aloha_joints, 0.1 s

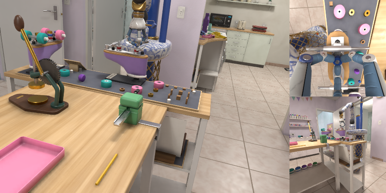R joints -53 22 -42 114 21 52 30, 437 131 1005, -3 3 -100, 87 -50 -4, 19, tips 0 -17 132, 15 8 132, -16 9 132. Torso joints 571. Base. Camera 1644 563 1246, -88 -26 -39, -32 94 10
[-0.924, 0.384, -0.727, 1.986, 0.362, 0.913, 0.521, 0.13, 0.000, -0.017, 0.132, 0.015, 0.008, 0.132, -0.016, 0.009, 0.132, 0.571, 0.000, 0.000, 0.000]

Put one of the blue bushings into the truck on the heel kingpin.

[-0.930, 0.397, -0.735, 1.994, 0.379, 0.901, 0.507, 0.03, 0.000, -0.006, 0.124, 0.000, -0.001, 0.121, 0.000, 0.000, 0.120, 0.571, 0.000, 0.000, 0.000]
